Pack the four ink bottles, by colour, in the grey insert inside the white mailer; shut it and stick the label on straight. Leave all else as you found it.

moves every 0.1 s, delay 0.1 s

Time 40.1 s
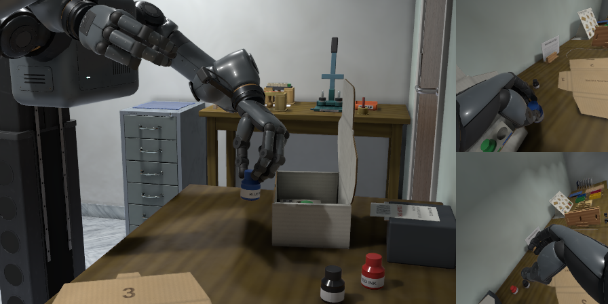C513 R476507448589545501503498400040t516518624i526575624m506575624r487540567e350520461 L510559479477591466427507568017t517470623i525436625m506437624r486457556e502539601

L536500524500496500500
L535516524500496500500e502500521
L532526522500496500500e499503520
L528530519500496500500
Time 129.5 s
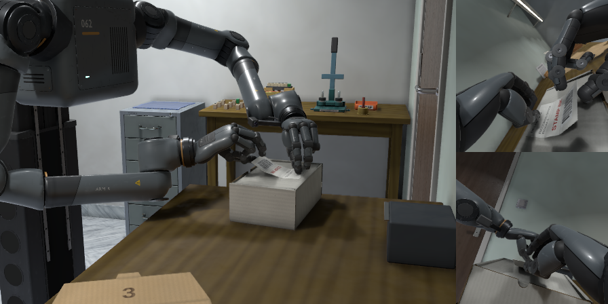C513 R515568540584549524554421472013t517532624i525561625m506561625r487540567e383568496 L536572530507582443490558581017t516469623i525435625m506435625r487460567e503515654

R503502500 Lt496519502
Lt497520502
hold
hold
R494495501t500499500i500502500m500502500 Lt497521501
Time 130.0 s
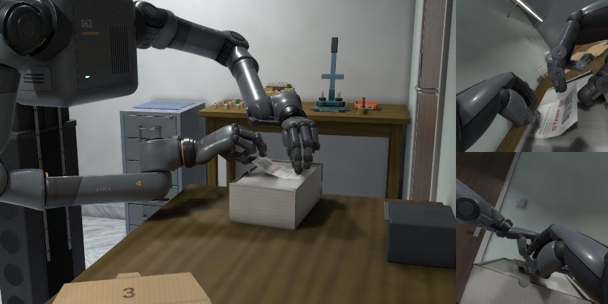C513 R515568540584549524554421472013t517532624i525561625m506561625r487540567e383568495 L536572530507582443490558581018t516470623i525435625m506435625r487460567e503515654

R488490501t500498500i500503500m500503500 L502508502
R487489492501500502500t500496500i500504500m500504500 L501502502
R488490481501500503500t500498500i500502500m500502500e478496503 L499495502t497520502
R489491475501500503500t500495500i500504500m500504500e479494500 L490495505
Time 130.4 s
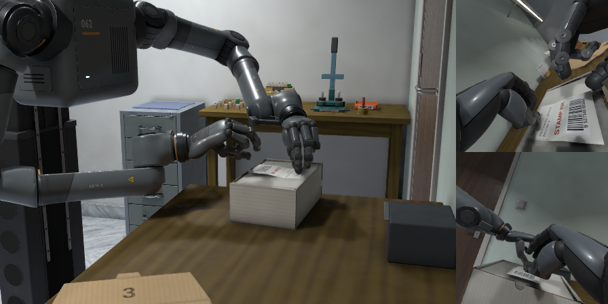C513 R511565539583550524555422471018t517530624i525564625m506564625r487540567e378567497 L536571530507582443490557581023t516474623i525435625m506435625r487460567e503514654

R490491472501500502500t500498500i500502500m500502500e481493498 L481498508500501500500t499510501
R490490472501500502500t500494500i501505500m500505500e483493498 L481503507t501504500
R491491473502500503500t500498500i500502500m500502500e485492495 L487508505t502500500
R492492473502501503500t500494500i501506500m500506500e487490487 L494513503t502498500
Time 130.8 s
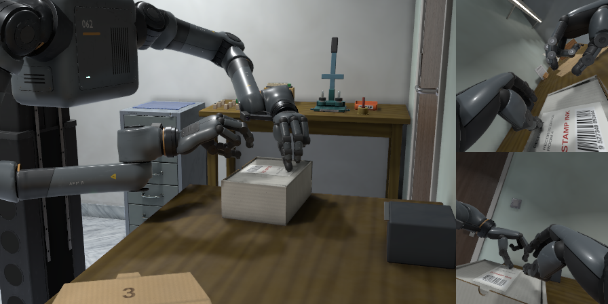C513 R505561527581553525558424470026t517526624i525568625m506568625r487540567e369564497 L531569533507582443491557582033t513485625i525435625m506435625r487460567e499516659

R492492472501501503500t500498500i500502500m500502500e489487478 L498516500t502498500
R491492471501500503500t500494500i501506500m500506500e490485473 L499514499t502501500
R491493472501500503500t500498500i500501500m500501500 L500509500t502505501
R493493475501501503500t500494500i501505500m500506500 L500500500
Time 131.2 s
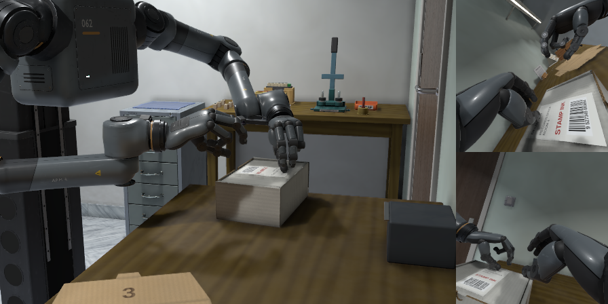C513 R501557516579556526562428469035t517521624i526573625m506573625r487540567e364559488 L529572533507582443491557581018t516470623i525435625m506435625r487460567e497519659

R494494480m500504500 L497493501
R497496488500500501500 L489493504t500508502
L483497508t499502501
L485502507t499496500
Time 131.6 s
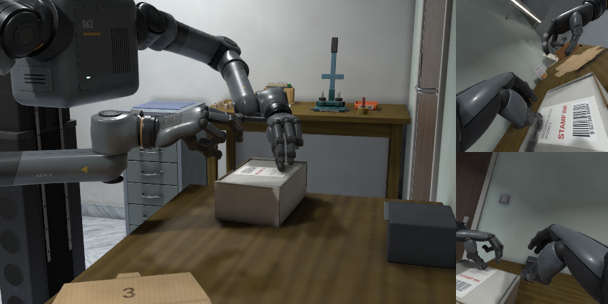C513 R498555507577558527564430468046t517516624i526578625m506578625r487540567e360553481 L527570534506582443490557582025t518477624i525435625m506435625r487460567e496519661

L491507503t500494499
L497510501
L499512500
Lt499502500
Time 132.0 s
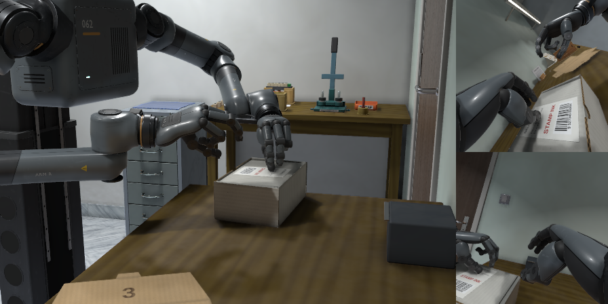C513 R498554507577558526564430468046t517515624i526578625m506578625r487540567e360553480 L523572536507582443491557581018t517469623i525435625m506435625r487460567e492523664

R500500500 Lt499506501
L500498500t499509502
L498491501t499511502
L490491505t499510502
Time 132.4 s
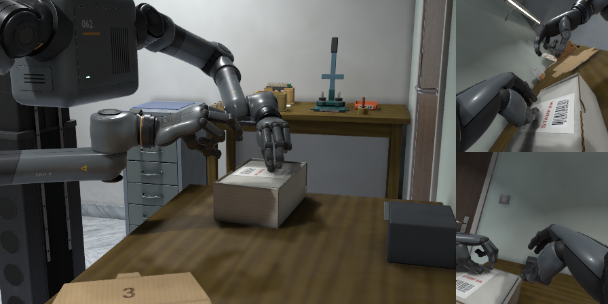C513 R498554507577558526564430468046t517515624i526578625m506578625r487540567e360553480 L522573536506582443491557581015t517467622i525435625m506435625r487460567e491523664

L483495507500501500500t500503501
L485502506t500498500
L492508503
L497511501
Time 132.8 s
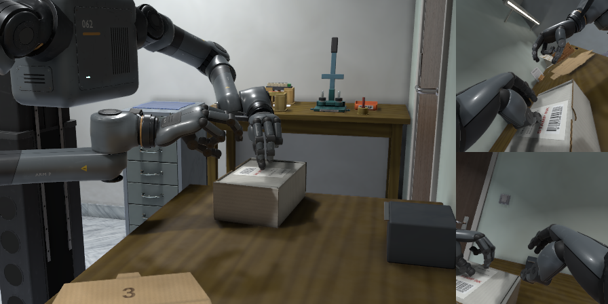C513 R498554507577558526564430468046t517515624i526578625m506578625r487540567e360553480 L517571539506582443491557582023t517474624i525435625m506435625r487460567e488523667

L499512500t500499500
L499510500
Lt500507502
L501506500t500510502
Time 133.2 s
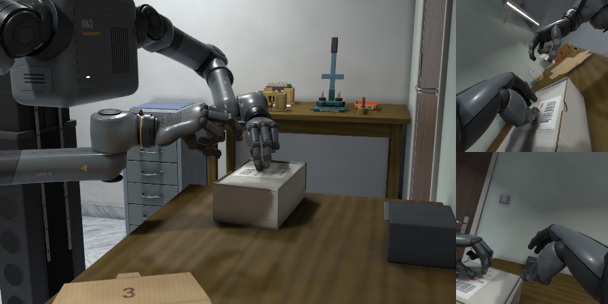C513 R498554507577558526564430468046t517515624i526578625m506578625r487540567e360553480 L516573539506582443491558581012t517464622i525435625m506435625r487460567e486525667

Lt500512503
Lt500514503
Lt499516503
Lt499517503
Lt499518503
R500500500 Lt499519503
Lt499520503
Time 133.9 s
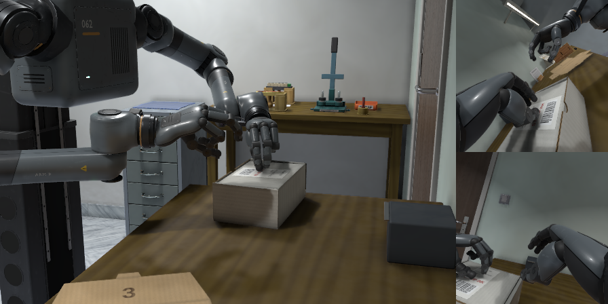C513 R497554507577558526564430468046t517515624i526578625m506578625r487540567e360553480 L516573539506582443492558581014t517465622i525435625m506435625r487460567e487525667

R500500499 Lt499521503
Lt499522503
Lt499523503
Lt499524503
L501504502t499524503
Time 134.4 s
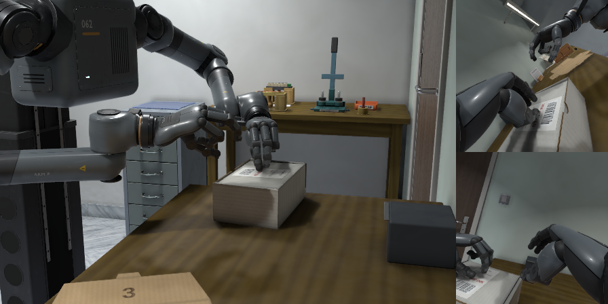C513 R497554507577558526564430468046t517515624i526578625m506578625r487540567e360552480 L516573538506582442492558581015t517467622i525435625m506435625r487460567e487525667

L501498502t499525503
L497496500501499501500
L489498498501498501500
L486502499t499512500
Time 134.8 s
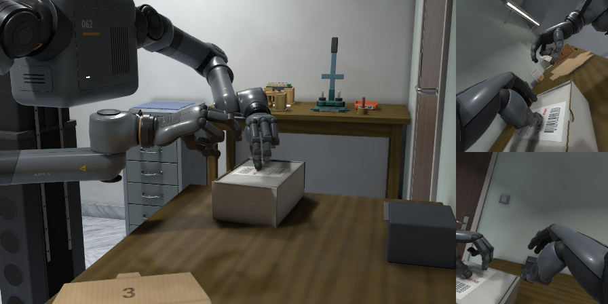C513 R497554507577558526564430468046t517515624i526578625m506578625r487540567e360552480 L515570539506582443491557581028t517479625i525435625m506435625r487460567e486524668

L489507500500499500500t500508500
L495512499500499500500t500504500
R501501500 L498516499t500503500
L500516500t501504500
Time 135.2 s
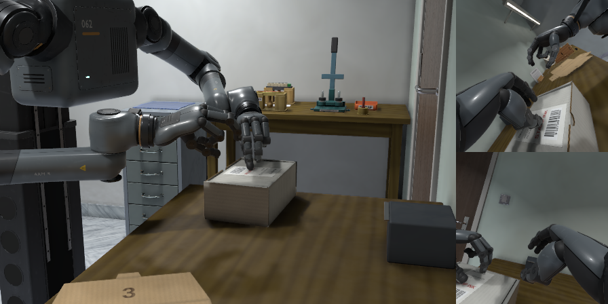C513 R497554507577558526564430468046t517515624i526578625m506578625r487540567e360552480 L511570538508582443490557581028t516480625i525435625m506435625r487460567e481530669

Lt500507501
L501507499
L501499500
L498495501
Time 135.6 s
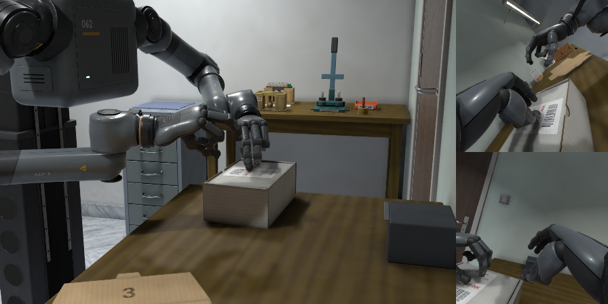C513 R497554507577558526564430468046t517515624i526578625m506578625r487540567e360553481 L511572538507582443489557581019t517470623i525435625m506435625r487460567e480531669

L491496504
L488500505
L491506503t500502500
L496510501t501500500
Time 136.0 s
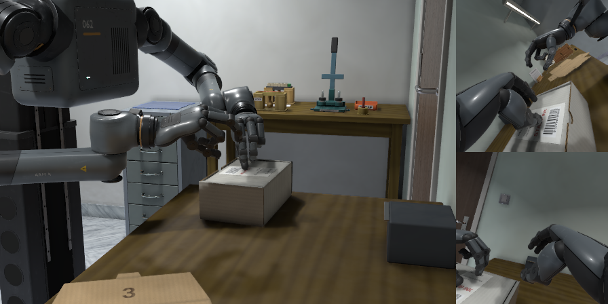C513 R497554507577558526564430468046t517515624i526578625m506578625r487540567e360553480 L508570540507582444489557582027t516479625i525435625m506435625r487460567e478531670

L499513500t501500500
L500513500t501502500
Lt500506501
L501508500t499510502
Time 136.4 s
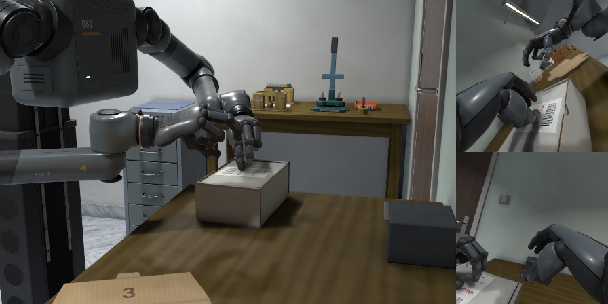C513 R497554507577558526564430468046t517515624i526578625m506578625r487540567e360553481 L506572540507582443489557581016t518467622i525435625m506435625r487460567e476533670

Lt499512503
Lt499513503
Lt498514503
Lt498516503
L501504500t498517503
L501499500t498517503
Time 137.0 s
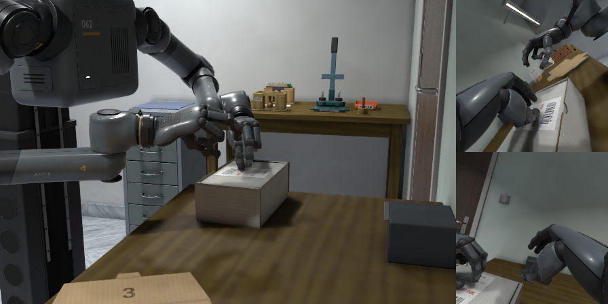C513 R497554507577558526564430468046t517515624i526578625m506578625r487540567e360553481 L506573540507582443489557581015t518467622i525435625m506435625r487460567e476533670

L501494500t498517502
L501490500t498515502
L501491500t499510501
L500495500t500498500
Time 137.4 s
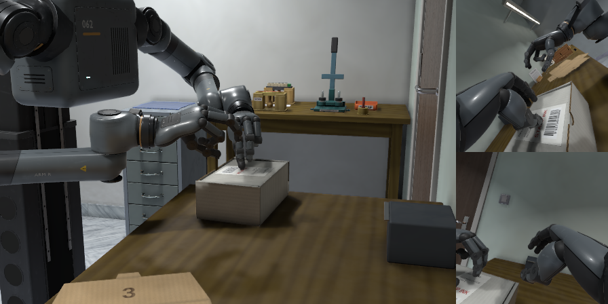C513 R497554507577558526564430468046t517515624i526578625m506578625r487540567e360553481 L507569540507582444489557582031t515483625i525435625m506435625r487460567e477531671

Lt501490499
Lt501489499
Lt501492499
L496500502
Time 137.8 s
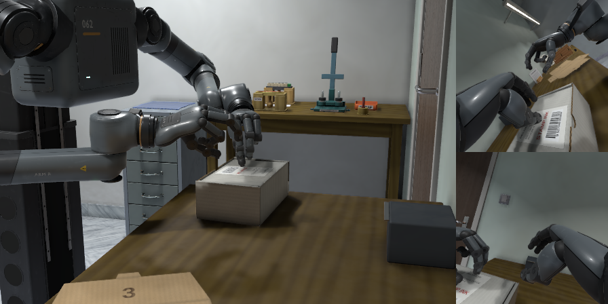C513 R497554507577558526564430468046t517515624i526578625m506578625r487540567e360552480 L507568540507582444489557582023t516474625i525435625m506435625r487460567e477531671

L488500505500499500500t500498499
L482500507
L480501508500499500500
L484503506500499500500
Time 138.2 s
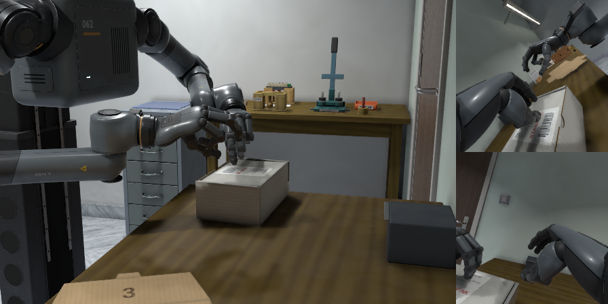C513 R497554507577558527564430468046t517515624i526578625m506578625r487540567e360553480 L501568543508582444488557581020t517471624i525435625m506435625r487460567e472532673

L491508503
L497511501
L499512500
L500509500
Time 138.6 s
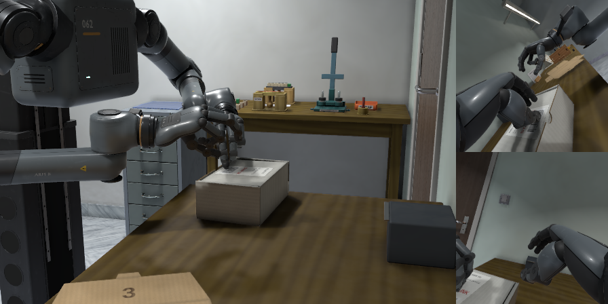C513 R497554507577558526564430468046t517515624i526578625m506578625r487540567e360553481 L498572544508582444487557581019t517471623i525435625m506435625r487460567e467534675

hold
Lt500505502
Lt500507502
Lt500508502
Lt500509502
Lt500510502
L500500500t500511502
L501493500t499512502
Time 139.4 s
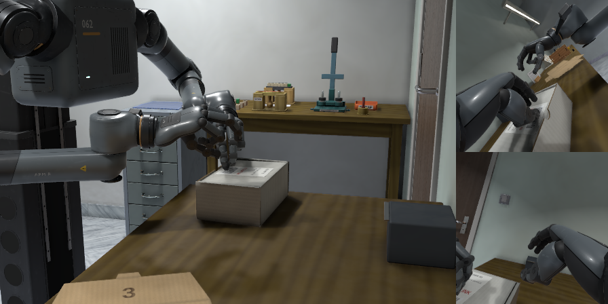C513 R497554507577558526564430468046t517515624i526578625m506578625r487540567e360553481 L498573544508582443488557581015t517467623i525435625m506435625r487460567e466535674

L501486501t499511502
L501482501t499506501
L505482506t500499499i500497500m500497500
L513484514t500496499
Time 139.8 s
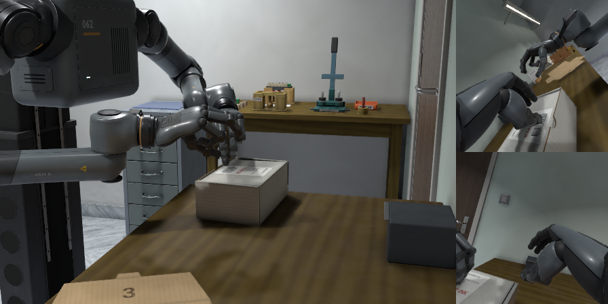C513 R497554507577558526564430468046t517515624i526578625m506578625r487540567e360553481 L498567544508582444488557581027t516478625i525435625m506435625r487460567e468532675

L519485520t500499499i500496500m500495500
L521486524i500497500
L522487525t500503500i500496500m500496500
L522488525500499500500t500503500i500496500m500497500
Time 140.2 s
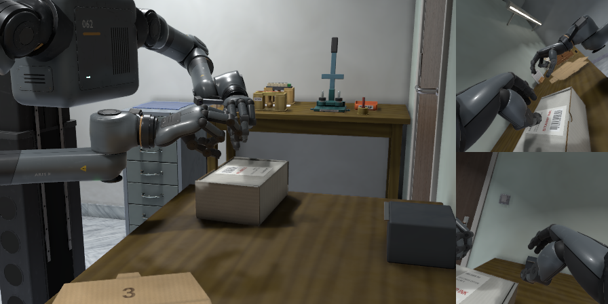C513 R497554507577558526564430468046t517515624i526578625m506578625r487540567e360553481 L505561552508582444488557581029t516476624i526431625m506430625r487460567e472515680

L521488524t500504500i500496500m500496500
L521488524t500504500i500496500m500496500
L522487525
L522487525t500504500i500496500m500496500
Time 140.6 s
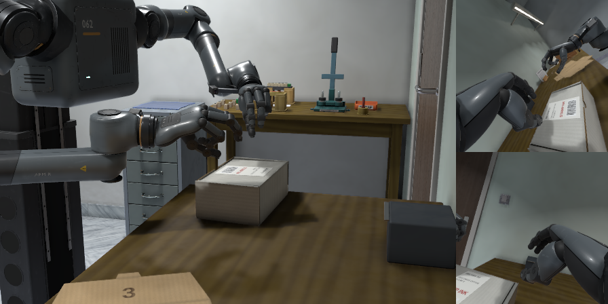C513 R497554507577558526564430468046t517515624i526578625m506578625r487540567e360553481 L515555563508582444487557581038t516480624i526426625m506426625r487460567e474493681

L519488522t500504500
L516490518500500499500t500504500i500496500m500496500
L512493513
hold
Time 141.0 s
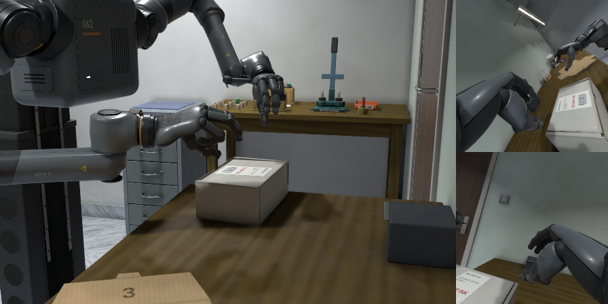C513 R497554507577558526564430468046t517515624i526578625m506578625r487540567e360553481 L523551572508582444487557581047t516485624i526422625m506422625r487460567e475472675

L501500502
hold
hold
hold
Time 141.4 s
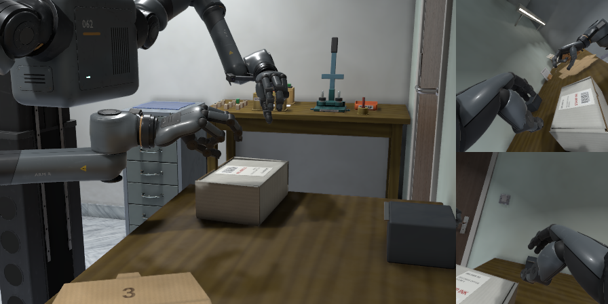C513 R497554507577558526564430468046t517515624i526578625m506578625r487540567e360553481 L525550574508582444487557581049t516486624i527420625m506420625r487460567e475469673

hold
hold
hold
hold
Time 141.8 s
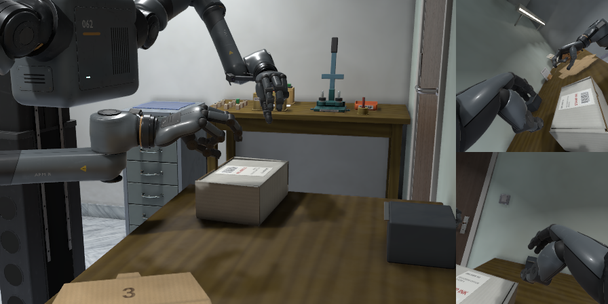C513 R497554507577558526564430468046t517515624i526578625m506578625r487540567e360553481 L525550574508582444487557581049t516486624i527420625m506420625r487460567e475469673

hold
hold
hold
hold
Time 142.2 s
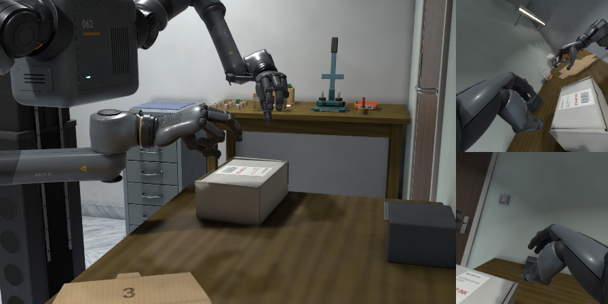C513 R497554507577558526564430468046t517515624i526578625m506578625r487540567e360553481 L525550574508582444487557581049t516486624i527420625m506420625r487460567e475469673

done
